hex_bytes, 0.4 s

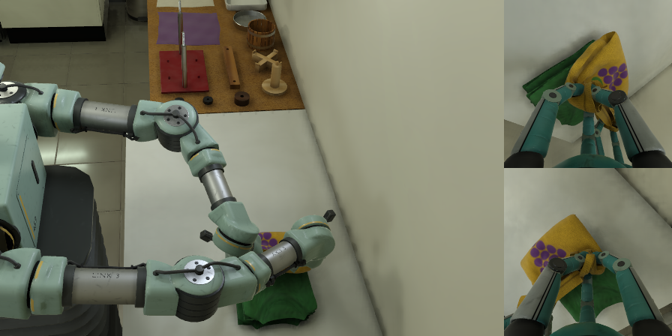R 198 1084 787, 7 88 47, 43 39 -81, 5, tips 0 -5 147, 7 9 148, -14 6 143. L 60 1079 760, 16 91 39, -19 -36 91, 7, tips 0 4 147, 8 -10 147, -16 -8 143. Base. Camera 1995, 5 71 70, 100 -6 0

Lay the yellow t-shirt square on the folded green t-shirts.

7CA8B17FE82F80380CF7B80080080080080080080080080080874381B7E181A80AF2C800800800800800800800800800800800800
